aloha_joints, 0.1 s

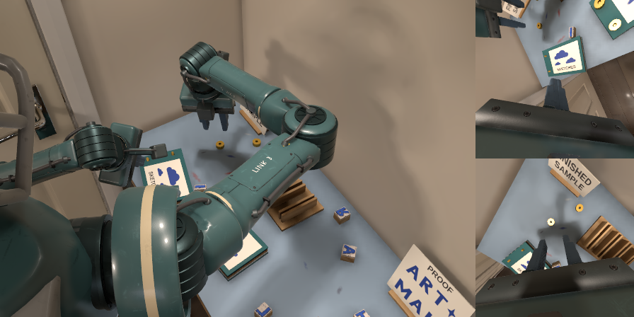R joints 78 47 -86 85 -107 81 53, 550 -290 113, 16 -9 -98, -24 -97 5, 33. L joints 55 -5 -73 101 22 -102 -27, 418 -131 160, 55 -16 -82, -77 29 -57, 0. Torso joints 459. Base. Camera -301 -312 978, 65 -2 -76, -7 -100 -4
[0.967, -0.086, -1.277, 1.765, 0.387, -1.779, -0.469, 0.00, 1.369, 0.818, -1.509, 1.486, -1.869, 1.407, 0.931, 0.30, 0.459, 0.000, 0.000, 0.000]

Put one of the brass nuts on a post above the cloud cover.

[0.967, -0.086, -1.277, 1.766, 0.387, -1.779, -0.469, 0.00, 1.343, 0.769, -1.501, 1.347, -1.752, 1.430, 0.729, 0.30, 0.459, 0.000, 0.000, 0.000]
